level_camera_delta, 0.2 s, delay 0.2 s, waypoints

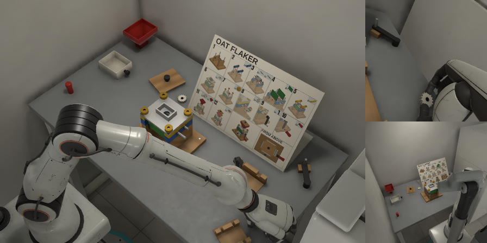R 238 1253 582, 0 100 0, 98 0 -19, 12, tips 24 42 154, 25 89 156, 9 63 93, -14 58 83, -30 58 75. Base. Camera 2101, -1 78 63, 100 2 0

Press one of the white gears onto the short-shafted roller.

R501500500500499500488t503522491i503480490m500501497r499502497l500501498 B500500500
